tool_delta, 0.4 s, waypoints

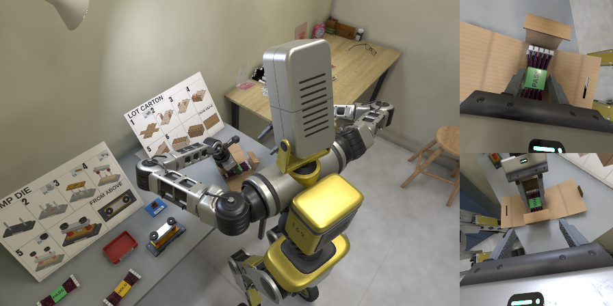R 145 881 855, -70 64 -32, -41 0 91, 88. L 17 962 797, 46 87 21, 41 0 -91, 47. Base. Camera 991, -1 74 68, 100 1 0

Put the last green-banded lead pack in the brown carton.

R500500500 L506500489500500500516 B500500500
